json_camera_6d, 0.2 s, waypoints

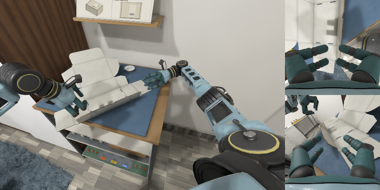R 26 -65 666, -91 40 -9, -24 -34 91, 52, tips 18 -34 131, 19 34 131, -19 33 131, -19 -34 131. L -251 30 500, 21 32 92, 57 73 -39, 20, tips 19 20 107, 19 -16 106, -19 -16 106, -19 16 106. Base. Head -33 43. Camera 505, 0 -73 -69
{"right": {"position": [0.026, -0.065, 0.666], "rotation": [-0.337, -0.848, -0.409, -0.240, -0.343, 0.908], "gripper": 0.052, "thumb": [0.018, -0.034, 0.131], "index": [0.019, 0.034, 0.131], "middle": [-0.019, 0.033, 0.131], "ring": [-0.019, -0.034, 0.131]}, "left": {"position": [-0.251, 0.030, 0.500], "rotation": [0.794, -0.607, 0.028, 0.568, 0.726, -0.388], "gripper": 0.020, "thumb": [0.019, 0.020, 0.107], "index": [0.019, -0.016, 0.106], "middle": [-0.019, -0.016, 0.106], "ring": [-0.019, 0.016, 0.106]}, "base": [0.000, 0.000, 0.000], "head": [-0.575, 0.752]}

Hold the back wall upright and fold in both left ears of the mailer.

{"right": {"position": [0.026, -0.065, 0.666], "rotation": [-0.337, -0.848, -0.409, -0.240, -0.343, 0.908], "gripper": 0.052, "thumb": [0.018, -0.034, 0.131], "index": [0.019, 0.035, 0.131], "middle": [-0.019, 0.034, 0.131], "ring": [-0.019, -0.034, 0.131]}, "left": {"position": [-0.196, 0.043, 0.516], "rotation": [0.845, -0.445, 0.297, 0.523, 0.802, -0.289], "gripper": 0.031, "thumb": [0.019, 0.024, 0.109], "index": [0.019, -0.024, 0.109], "middle": [-0.019, -0.024, 0.109], "ring": [-0.019, 0.024, 0.109]}, "base": [0.000, 0.000, 0.000], "head": [-0.575, 0.752]}
